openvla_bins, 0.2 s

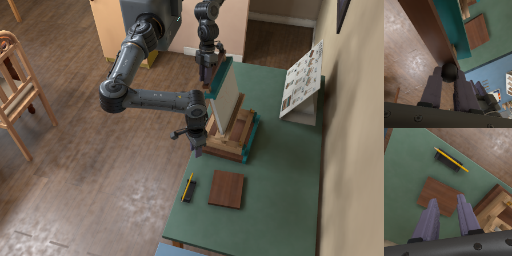R 17 97 1434, 2 65 76, -44 -67 59, 30. L 57 -213 1498, -4 87 49, 61 42 -68, 22. Base. Camera 1464, -2 -66 -75

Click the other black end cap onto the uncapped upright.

128 128 128 128 128 128 82 129 130 131 128 128 128 0 128 128 128
